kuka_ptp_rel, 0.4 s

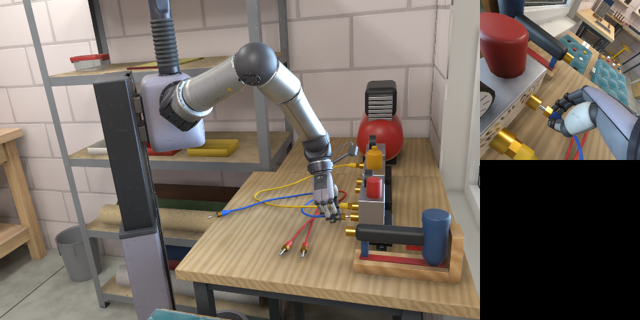R joints 133 48 10 116 81 62 4, 412 -335 63, 36 5 -93, -52 -82 -24, 10, tips 10 27 104, 19 49 105, 5 50 104, -8 37 47. Torso joints 804. Base. Camera 41 -1217 558, 14 93 -33, 98 -18 -10

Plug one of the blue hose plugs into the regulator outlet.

PTP_REL {A1 -2.25, A2 -0.72, A3 1.53, A4 -4.87, A5 2.17, A6 -0.65, A7 -3.70}
GRIP(0.0)
SET_thumb({thumb_x 1.4, thumb_y 4.5, thumb_z -3.5})
SET_index({index_x -0.5, index_y -1.6, index_z -1.0})
SET_middle({middle_x 0.2, middle_y -1.7, middle_z -0.9})
SET_base({forward -0.3, left 0.2, turn_left -0.02})
